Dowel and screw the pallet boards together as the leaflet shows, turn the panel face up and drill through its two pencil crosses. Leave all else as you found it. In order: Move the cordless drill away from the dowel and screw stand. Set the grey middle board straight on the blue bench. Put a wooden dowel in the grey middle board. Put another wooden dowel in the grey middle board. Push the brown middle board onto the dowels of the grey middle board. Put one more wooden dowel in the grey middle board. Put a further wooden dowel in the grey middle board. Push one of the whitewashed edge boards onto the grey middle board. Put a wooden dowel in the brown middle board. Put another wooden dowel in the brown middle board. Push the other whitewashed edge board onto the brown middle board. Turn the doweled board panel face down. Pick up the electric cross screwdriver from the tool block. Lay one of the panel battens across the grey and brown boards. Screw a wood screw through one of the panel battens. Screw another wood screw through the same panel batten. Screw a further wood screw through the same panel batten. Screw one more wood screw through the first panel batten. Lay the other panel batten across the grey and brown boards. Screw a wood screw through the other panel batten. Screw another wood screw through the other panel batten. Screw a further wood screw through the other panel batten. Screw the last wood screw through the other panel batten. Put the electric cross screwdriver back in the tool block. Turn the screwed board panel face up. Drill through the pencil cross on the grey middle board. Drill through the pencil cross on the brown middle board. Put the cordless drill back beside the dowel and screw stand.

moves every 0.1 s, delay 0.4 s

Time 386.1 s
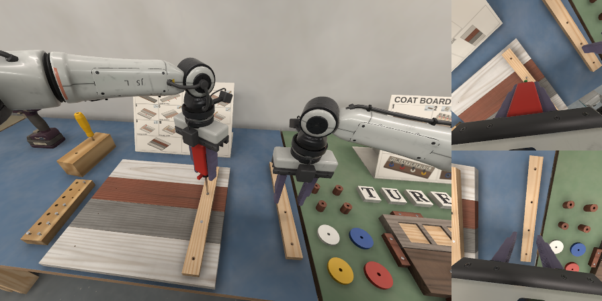C540 R542608325500600500599500488054e606542286 L484594339500600500581500442042e422516298 E500540

hold
L499512500
L499514500
L499516500
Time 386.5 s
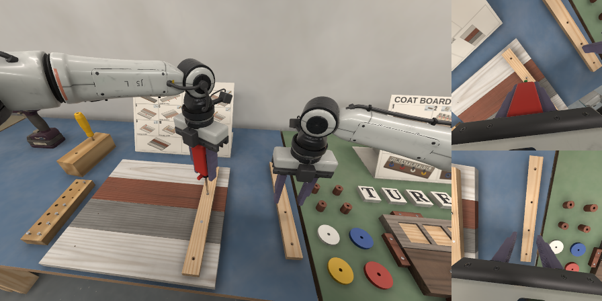C540 R542608325500600500599500488054e606542286 L484594339500600500581500442042e422517298 E500540

L499517500
hold
L499518501
hold
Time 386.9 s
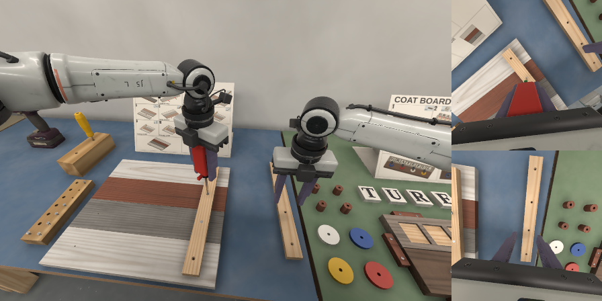C540 R542607325500600500599500488054e606542286 L484595339500600500581500442042e422517298 E500540

hold
L499517500
L499517500
hold
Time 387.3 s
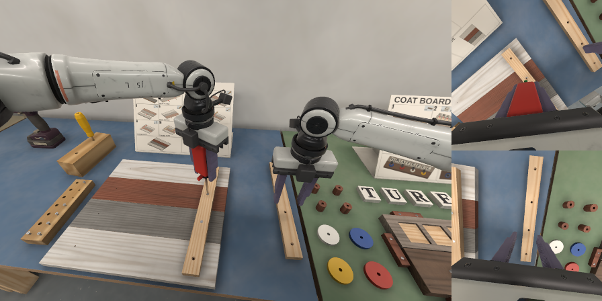C540 R542608325500600500599500488054e606542286 L484595339500600500581500442042e422517298 E500540

L499517500
hold
hold
hold
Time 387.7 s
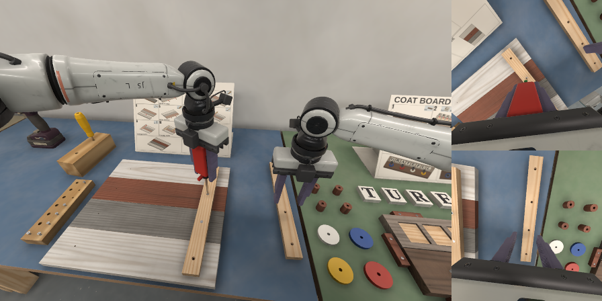C540 R542608325500600500599500488054e606542286 L484595339500600500582500442042e422517298 E500540

L499518501
hold
L499517500
R500501502500499500500
R500501501
R500501501500500500500
